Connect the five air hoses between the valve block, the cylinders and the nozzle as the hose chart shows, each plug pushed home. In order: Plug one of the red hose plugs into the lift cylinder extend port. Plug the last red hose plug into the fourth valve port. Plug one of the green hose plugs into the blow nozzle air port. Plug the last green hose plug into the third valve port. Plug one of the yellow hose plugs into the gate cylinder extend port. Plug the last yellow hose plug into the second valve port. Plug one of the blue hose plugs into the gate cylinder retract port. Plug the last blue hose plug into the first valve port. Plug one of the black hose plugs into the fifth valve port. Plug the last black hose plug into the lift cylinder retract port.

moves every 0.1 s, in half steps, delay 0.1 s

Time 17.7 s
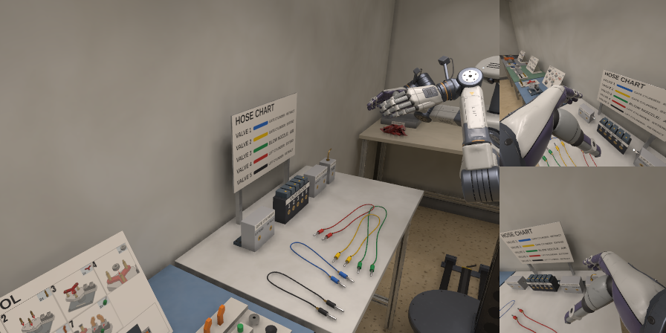C522 R644593658444563447426490566096t515488623i521606624m504606625r487607622l472604602e726613726 L616569549448567553583524551096t515512623i521394624m504394625r487393622l472396602e658606482

hold
R500496500 L500496500
R500486500e500486500 L500486500e500486500
R500470500e500470500 L500470500e502470498
R500456500e500458500 L500458500e500458500
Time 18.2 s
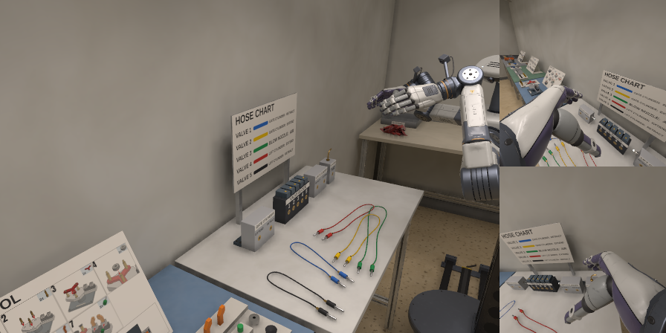C522 R644591658444563447426490566096t515488623i521606624m504606625r487607622l472604602e726612726 L616567549448567553583524551096t515512623i521394624m504394625r487393622l472396602e658605482

R502450500e498452500 L502450500e493452505
R500450500e498452500 L500448500e491452505
R500456500e498456500 L498456500e498456502
R500462500e500460500 L500462500e500460500
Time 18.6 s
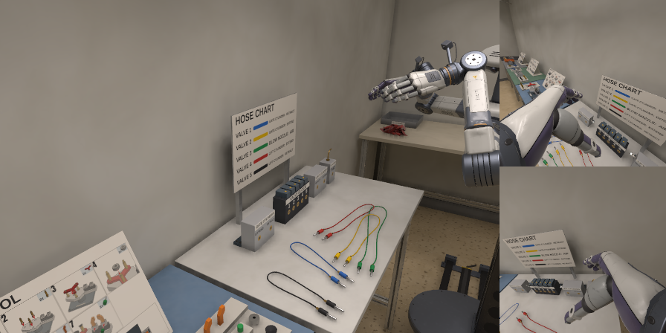C522 R644580658444563447426490566096t515488623i521606624m504606625r487607622l472604602e726602726 L616556549448567553583524551096t515512623i521394624m504394625r487393622l472396602e657595483

R500460500e500460500 L500460500e500460500
R500460500e500460500 L500460500e500460500
R500460500e500462500 L500462500e502462498
R500464500e500462500 L500464500e502462498
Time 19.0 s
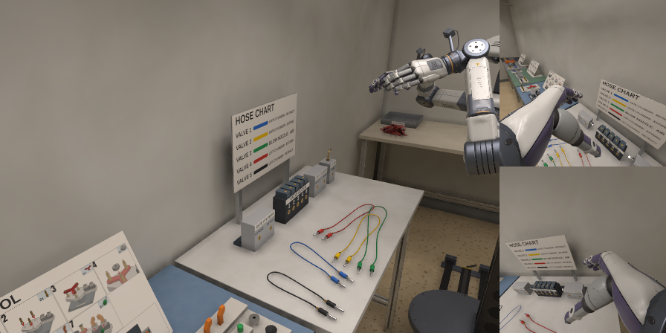C522 R644572658444563447426490566096t515488623i521606624m504606625r487607622l472604602e726593725 L616547549448567553583524551096t515512623i521394624m504394625r487393622l472396602e657586483

R500462500e500462500 L500462500e502462500
R500462500e500462500 L500462500e500462500
R500468500e502466500 L500468500e504466499
R500480500e504476501 L500480500e511476494
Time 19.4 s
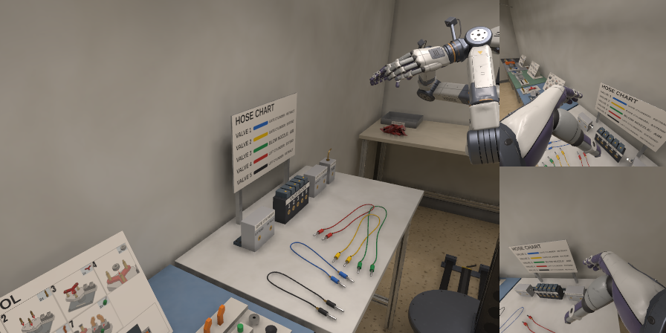C522 R644564658444563447426490566096t515488623i521606624m504606625r487607622l472604602e726585725 L616540549448567553583524551096t515512623i521394624m504394625r487393622l472396602e657578483

hold
hold
hold
hold
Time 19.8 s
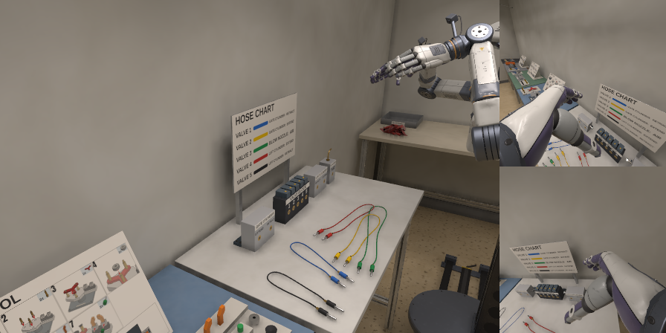C522 R644562658444563447426490566096t515488623i521606624m504606625r487607622l472604602e726582726 L616538549448567553583524551096t515512623i521394624m504394625r487393622l472396602e658575482

hold
B500501500
B500506500
B500513500
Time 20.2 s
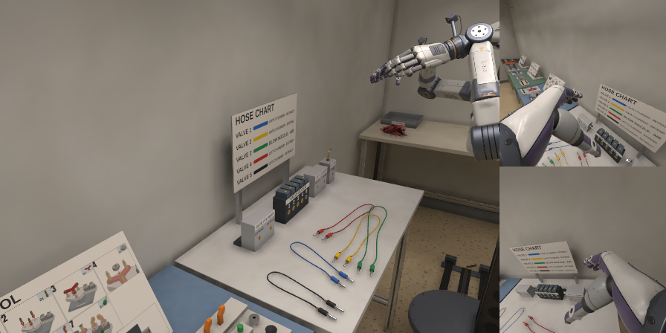C522 R644562658444563447426490566096t515488623i521606624m504606625r487607622l472604602e726582726 L616538549448567553583524551096t515512623i521394624m504394625r487393622l472396602e658575482

B500520500
B500527500
B500534500
B499540500
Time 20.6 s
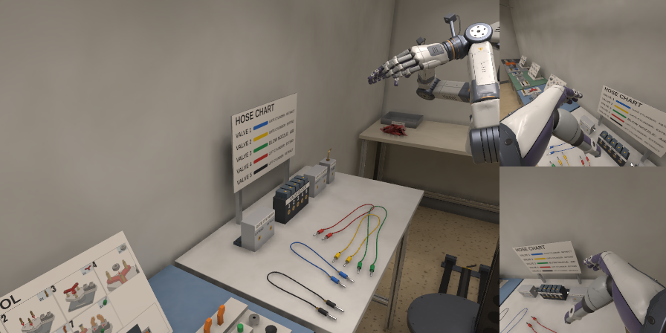C522 R639562651444563447426490566096t515488623i521606624m504606625r487607622l472604602e722582719 L611538541448567553583524551096t515512623i521394624m504394625r487393622l472396602e654575475

B499545500
B500551500
B500557500
B500561500
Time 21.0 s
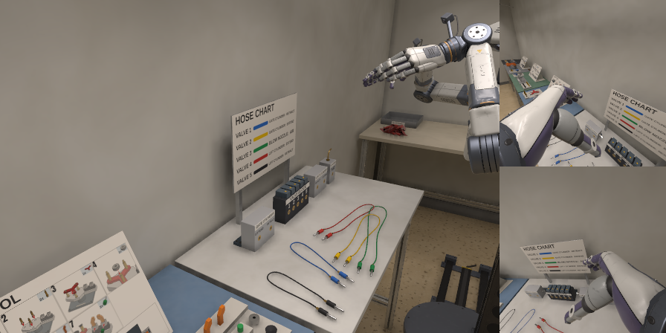C522 R628562634444563447426490566096t515488623i521606624m504606625r487607622l472604602e712582703 L600538524448567553583524551096t515512623i521394624m504394625r487393622l472396602e643575459

B500564500
B499566500
B499570500
B500571500
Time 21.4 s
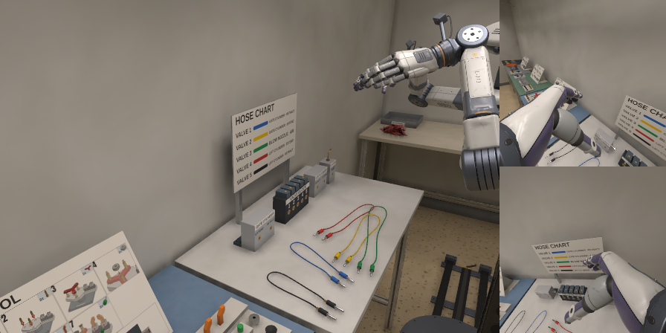C522 R612562609444563447426490566096t515488623i521606624m504606625r487607622l472604602e697582680 L584538500448567553583524551096t515512623i521394624m504394625r487393622l472396602e629575436

B500572500
B499574500
B499573500
B500572500
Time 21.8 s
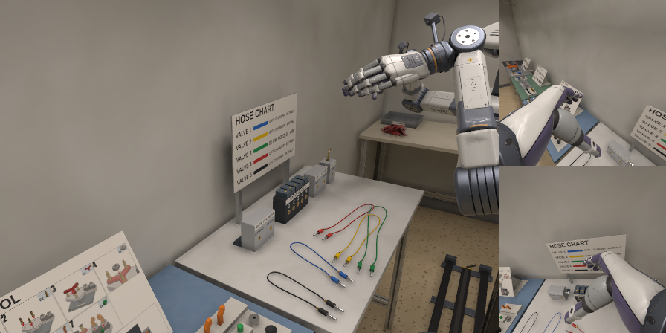C522 R595562583444563447426490566096t515488623i521606624m504606625r487607622l472604602e680582653 L567538473448567553583524551096t515512623i521394624m504394625r487393622l472396602e612575410

B500570500
B500567500
B500565500
B499561500
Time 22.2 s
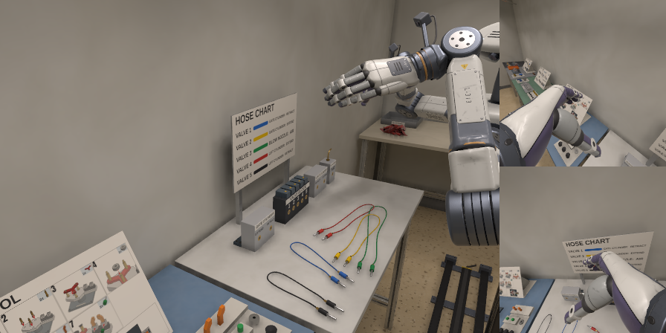C522 R579562558444563447426490566096t515488623i521606624m504606625r487607622l472604602e663582628 L551538448448567553583524551096t515512623i521394624m504394625r487393622l472396602e595575384

B499556500
B500552500
B500546500
B500541500
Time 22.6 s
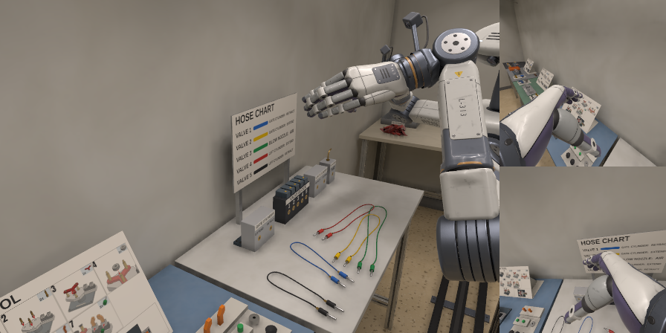C522 R566562537444564447426490566096t515488623i521606624m504606625r487607622l472604602e650582607 L538538427448567553583524551096t515512623i521394624m504394625r487393622l472396602e582575363

B500535500
B500529500
B500521500
B499514500
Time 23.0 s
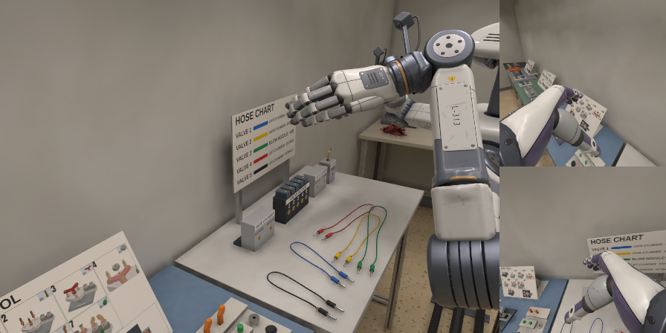C522 R558562525444564447426490566096t515488623i521606624m504606625r487607622l472604602e641582594 L530538415448567553583524551096t515512623i521394624m504394625r487393622l472396602e573575350

B500507500
hold
hold
hold
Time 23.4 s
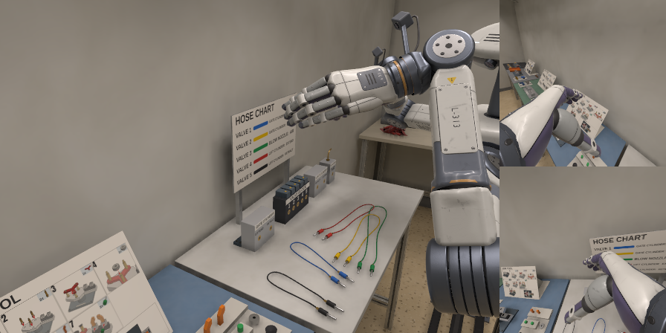C522 R557562524444564447426490566096t515488623i521606624m504606625r487607622l472604602e639582591 L529538414448567553583524551096t515512623i521394624m504394625r487393622l472396602e571575347

hold
hold
hold
hold
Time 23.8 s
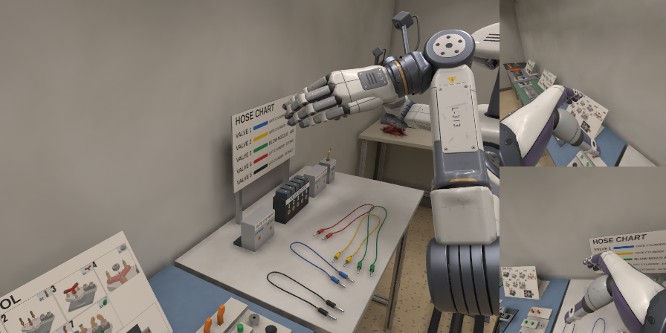C522 R557562523444563447426490566096t515488623i521606624m504606625r487607622l472604602e639582591 L529538414448567553583524551096t515512623i521394624m504394625r487393622l472396602e571575347

hold
hold
hold
Rm500498500
Ri498500500m500481499r500489501l500498501
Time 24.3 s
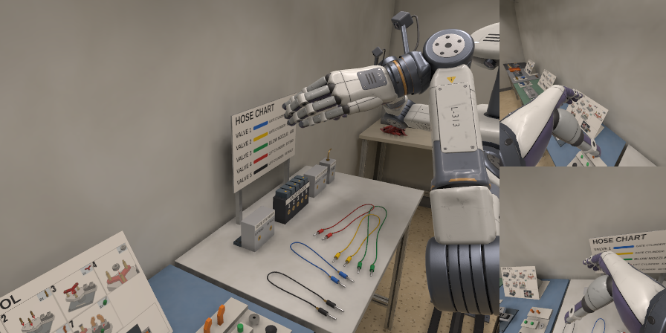C522 R557562524444563447426490566096t515488623i521606624m504606625r487607622l472604602e639582591 L529538414448567553583524551096t515512623i521394624m504394625r487393622l472396602e571575347

Ri496500500m500456485r500458494l502476507
Ri495500500m502445462r502437467l506446496
Rm502460457r503450448l507439468
Ri498500500m502483470l505462455
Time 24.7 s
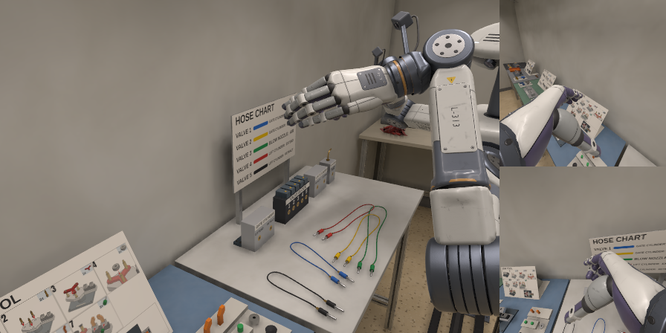C522 R557562524444563447426490566080t515488623i517606624m504560609r488562613l474576609e639582591 L529538414448567553583524551096t515512623i521394624m504394625r487393622l472396602e571575347

Rl501489465
Rm500499494l500500486
Rt500501500i500499500m500500495r500501495l500501494
R499516494491498494500t500512501i500489501
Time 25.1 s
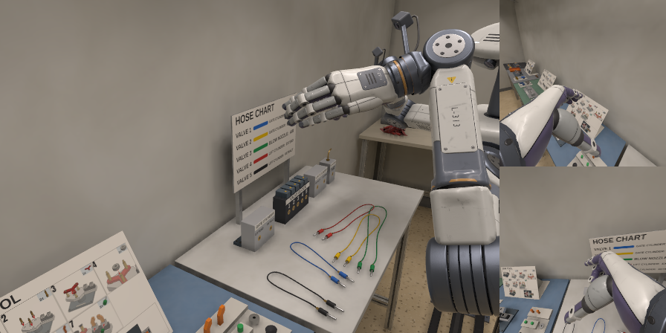C522 R557562524444563447426490566071t515488623i515605624m506543578r490539571l478538563e639582591 L529538414448567553583524551096t515512623i521394624m504394625r487393622l472396602e571575347

R498542486474494485500t500514501i500487501
R498566475455490476500t500513499i500485495
R500580465440488469500t500511493i500486487
R505580458431490466500t500513485i500487484
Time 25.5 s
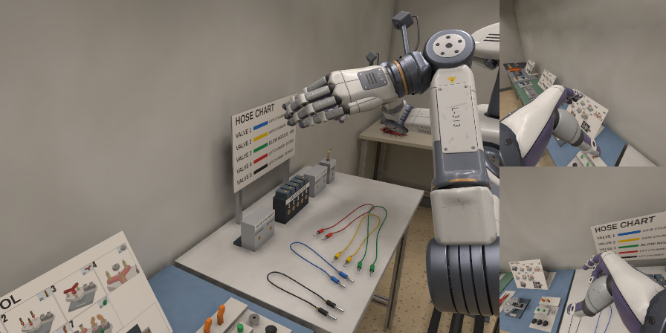C522 R557570520452558434423509563050t515502624i515590624m506544574r490540566l479539560e640589590 L529538414448567553583524551096t515512623i521394624m504394625r487393622l472396602e571575347

R509572457427492465500t501510484i501490488
R511556457427494467500t501511489i501490495
R513546460425494467500t501511496i501491499
R512532468425496467500t501512499i501493500
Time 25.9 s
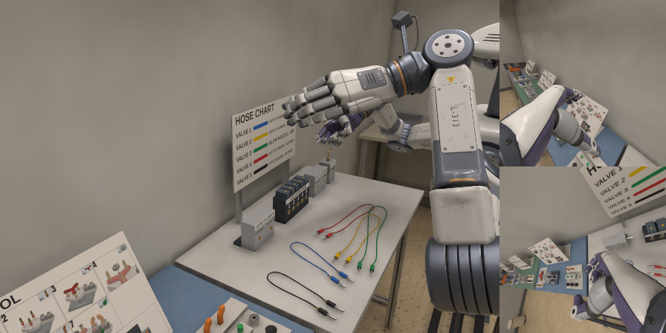C522 R559584510468525409428556540027t516516608i516574608m506544574r490540566l479539560e644608586 L529538414448567553583524551096t515512623i521394624m504394625r487393622l472396602e571575347

R511522473425498465500t501509500i501495500
R507512481425502465500t500501500i500499500
R504504489425504467500t500500498i501493497m500500498r500500498l500501498
R502498498427504467500t500499500i500497500m501500500r500500499l500501500
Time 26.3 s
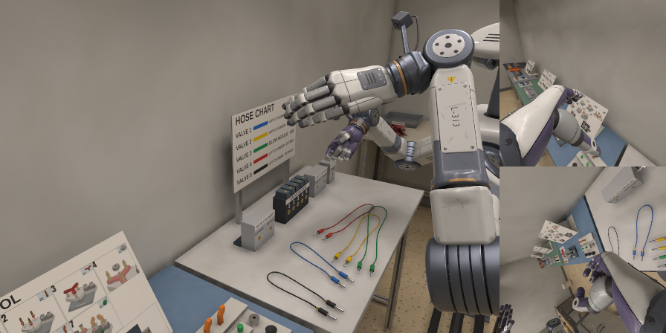C522 R561587504469479407446584499012t517528607i517567608m506544574r490540566l479539560e650624580 L529538414448567553583524551096t515512623i521394624m504394625r487393622l472396602e571575347

R499496508425504467500t500502500m500500501r500500501
R493494517425506467500t500504499i500497499m500500501r500500501l501500500e529562448
R489494527425508467500t501512495i502489495m500500497r500500497l501500498
R488496536425508467500t500503499i500498499m500500499r500500499l500499500
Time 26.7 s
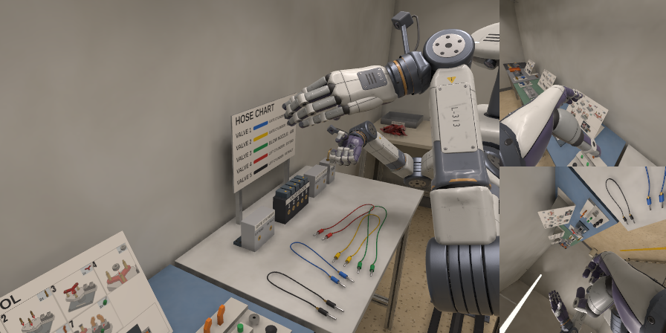C522 R560585506456442431467582453009t517529606i518563607m506543574r490540566l479539560e656637570 L529538414448567553583524551096t515512623i521394624m504394625r487393622l472396602e571575347

R486500544426508469500t500498501i499505502m500500501r500500501l500500501
R483504552426508469500t500495503
R482508560424510469500t500497502
R483516564424510469500
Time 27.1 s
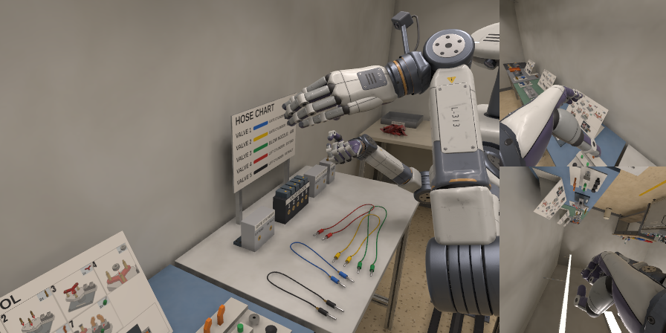C522 R556584517437428471480551416007t517531606i518563607m506543574r490540566l479539560e662647560 L529538414448567553583524551096t515512623i521394624m504394625r487393622l472396602e571575347

R484524568424510469500
R486532573424510471500
R487538575424512471500
R489548575424512471500
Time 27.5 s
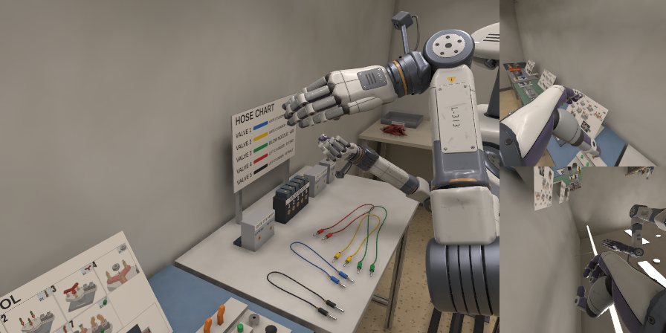C522 R552589534420442515480502402009t517530607i518564607m506543574r490540566l479539560e669652552 L529538414448567553583524551096t515512623i521394624m504394625r487393622l472396602e571575347

R491556576424512473500
R496564572423514475500
R501568567423514475500
R505576564423512475500
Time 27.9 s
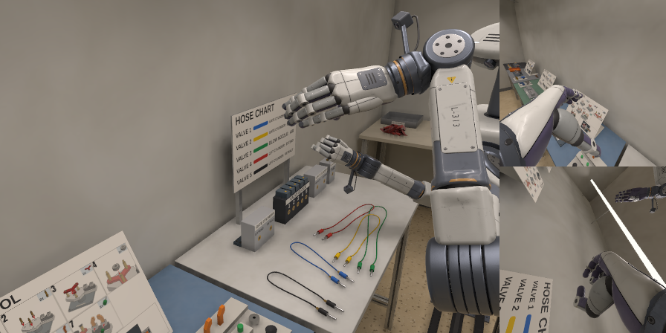C522 R550602551414477546467455417009t517530607i518564607m506543574r490540566l479539560e675653551 L529538414448567553583524551096t515512623i521394624m504394625r487393622l472396602e571575347

R510582559423512477500
R516586551423514477500
R519590544423516477500e527494509
R523592532423516479500
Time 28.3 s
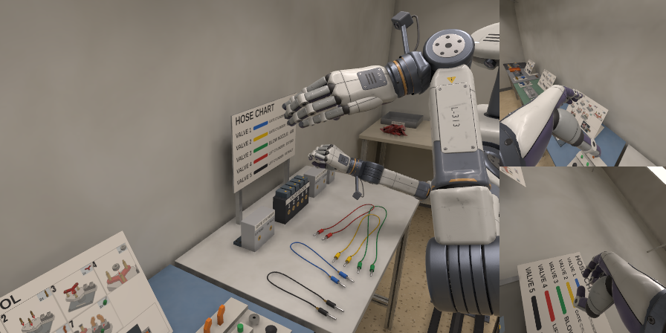C522 R552621564419523554450425457009t517530607i518564607m506543574r490540566l479539560e682652553 L529538414448567553583524551096t515512623i521394624m504394625r487393622l472396602e571575347

R526592525423516479500
R530592515422514481500
R531594507422514481500
R535596496422516481500
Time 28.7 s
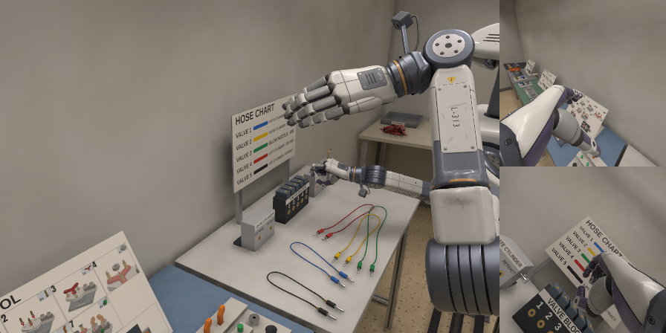C522 R558643569431562536436424509009t517530607i518564607m506543574r490540566l479539560e687652552 L529538414448567553583524551096t515512623i521394624m504394625r487393622l472396602e571575347

R537594486424516481500e524500490
R539596476424514481500e524498492
R538594470426512483500
R536586466430512484500
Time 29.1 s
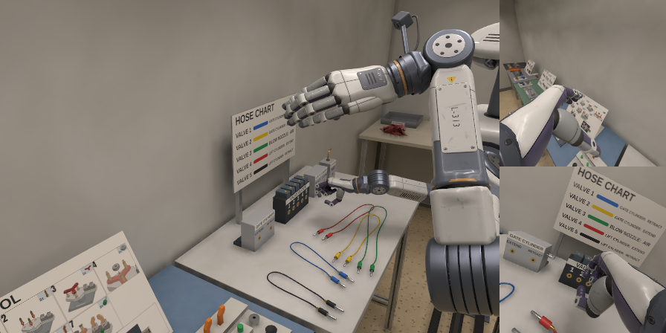C522 R566664565443582500431452554009t517530607i518564607m506543574r490540566l479539560e693652550 L529538414448567553583524551096t515512623i521394624m504394625r487393622l472396602e571575347

R533576463436510485500
R526560466447508487500
R521544473461506491500
R513526482475504494500
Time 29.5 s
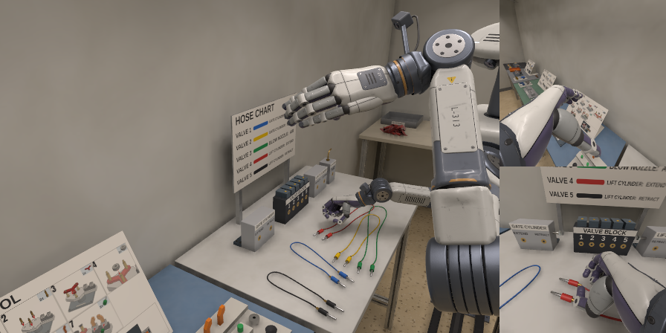C522 R574681556451580465433490573009t517530607i518564607m506543574r490540566l479539560e697652547 L529538414448567553583524551096t515512623i521394624m504394625r487393622l472396602e571575347

R505510493
hold
hold
R494512485510502490500
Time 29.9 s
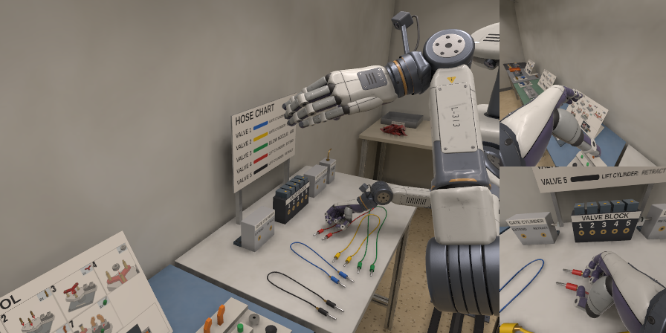C522 R575684554452577457434500575009t517530607i518564607m506543574r490540566l479539560e698652547 L529538414448567553583524551096t515512623i521394624m504394625r487393622l472396602e571575347

R491524470518504481500
R487528469522506475500
R486530475521506475500
R490524486513504486500
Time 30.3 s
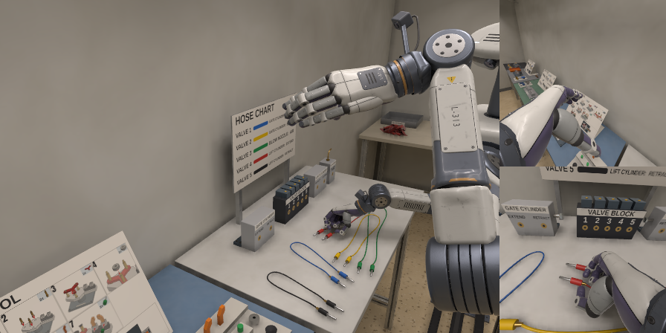C522 R574689549460586467436500577009t517530607i518564607m506543574r490540566l479539560e692656540 L529538414448567553583524551096t515512623i521394624m504394625r487393622l472396602e571575347

R497516493505500495500
R507510493
R512508490
R508508491
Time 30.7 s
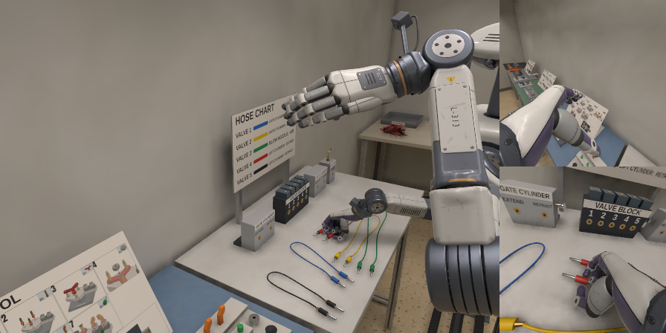C522 R574692547466590472437500578008t518530606i518564608m506543574r490540566l479539560e689657536 L529538414448567553583524551096t515512623i521394624m504394625r487393622l472396602e571575347

R503510494
Rt499498501
Ri500499501
hold
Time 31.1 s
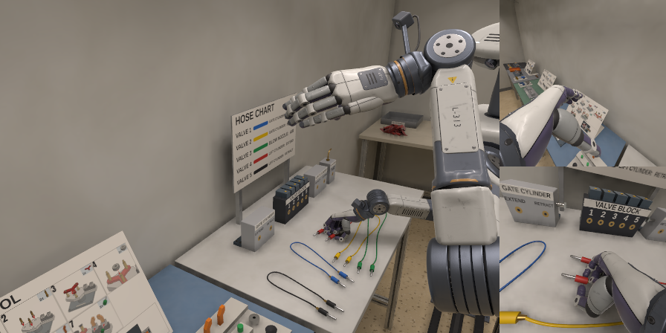C522 R575693547465590473437499578007t518531605i518565607m506543574r490540566l479539560e690657536 L529538414448567553583524551096t515512623i521394624m504394625r487393622l472396602e571575347

Rt499497502
hold
Rt500503501i501495500
R500506498
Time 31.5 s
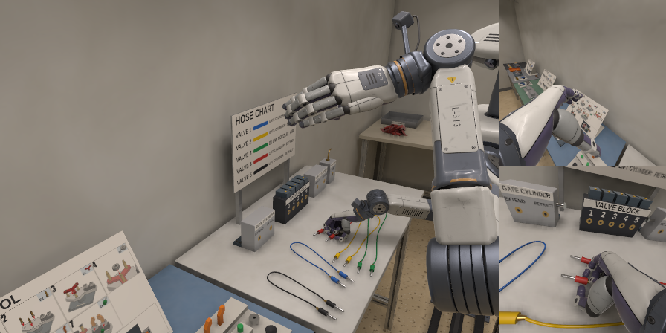C522 R574693547465590473437499578007t518531606i518564608m506543574r490540566l479539560e690657536 L529538414448567553583524551096t515512623i521394624m504394625r487393622l472396602e571575347

R498504500
Rt499502500i499500500
R497506504t500501499i500498499r500500499l500500499
Rt500504497i501494497m500500497r500500497l500500497
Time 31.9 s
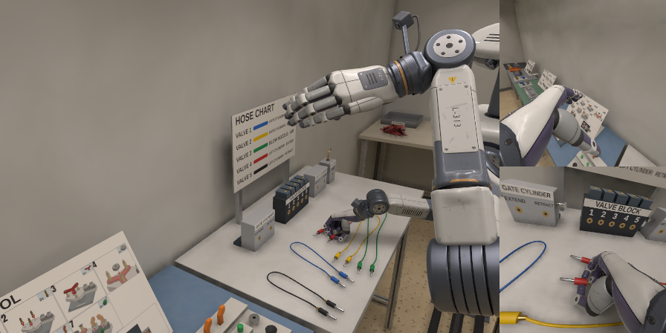C522 R574693546466590472437500578003t518533606i518560608m506543574r490540566l479539560e690657536 L529538414448567553583524551096t515512623i521394624m504394625r487393622l472396602e571575347

R500504502t501507496i502491496
Rt500507497i501493497m500500497r500500497l501500497
Rt500508497i501492497m500500497r500500497l501501498
R500494500t500509497m500500497r500500497l501501498
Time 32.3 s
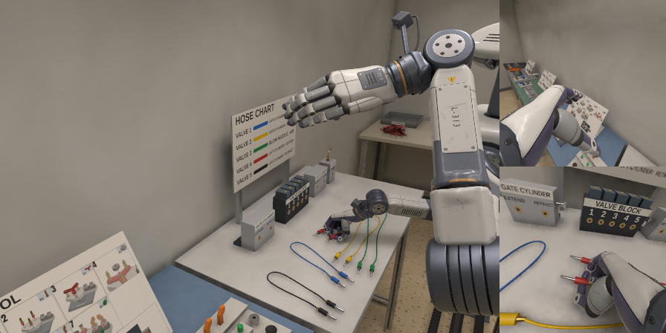C522 R574693547466590472437500578002t519534605i519558606m506543571r490540563l479539557e689657536 L529538414448567553583524551096t515512623i521394624m504394625r487393622l472396602e571575347

R500472500500502500500m500500497r500500497l500500498e499498506
R503446507501510504500t500506497i501494498m500500497r500500497l500500498
R510430524500524510500t500503498i501497499m500500497l500500498
R521432544501538518500t500504498m500500497r500501498l500501498
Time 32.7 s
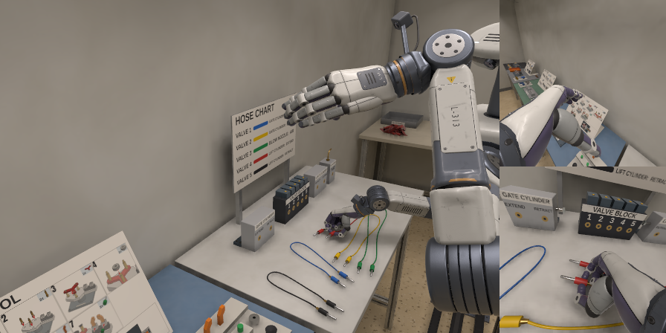C522 R574687547464590474439499579001t518534606i518558607m507543567r490540559l479540554e689657536 L529538414448567553583524551096t515512623i521394624m504394625r487393622l472396602e571575347

R533456569502544527500i501496498
R540480588503544529500t500505498i500495498m500501498r499501498l500501499e542500456
R542494599506544525500t500506497i500494497r499501499l500501499e529500458
R542500600507542517500t500507497i501493497e509504459
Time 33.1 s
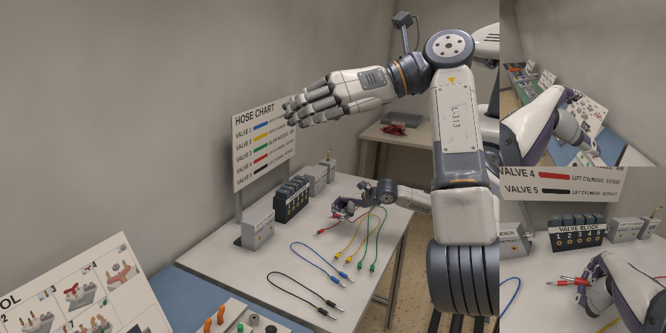C522 R580676561444582488466490594002t518534606i519558608m507544564r490541557l479541552e695658527 L529538414448567553583524551096t515512623i521394624m504394625r487393622l472396602e571575347

R538502596507542507500t500508496i501492496m500501499r500501499e498502487
R536500596508542501500t501509496i502492496r500501499e487502504
R536500597508540499500r500501499e478504508
R536502597506540499500t500508496i501493496e477504518
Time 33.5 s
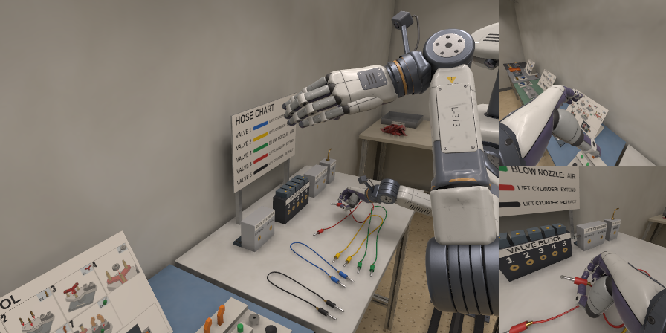C522 R588676583437577511497483599002t518534606i518558607m507545563r490542556l478542551e696658524 L529538414448567553583524551096t515512623i521394624m504394625r487393622l472396602e571575347

R536502597506542499500t500507496i500494497e470504523
R536500597506542499500e458504517
R534502597504542499500i501494497e456502523
R532502599503540494500t500508496i501493497e449500536
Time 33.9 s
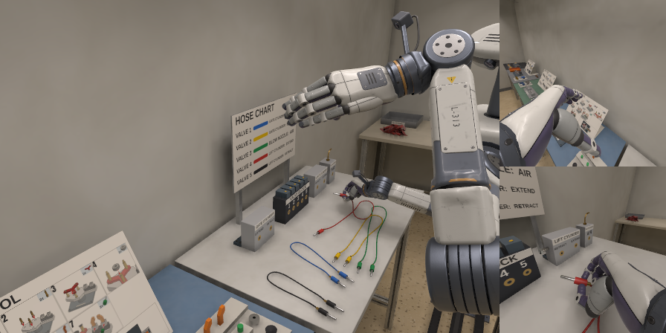C522 R596676605444576532526479594002t518534606i518558607m507545563r490543556l478542551e690659528 L529538414448567553583524551096t515512623i521394624m504394625r487393622l472396602e571575347

R529502600496540487500t501509495i502492496e435496546
R526502600491540484500e422490554
R517506602488540486500e413482560
R505516592490538488500e411476560
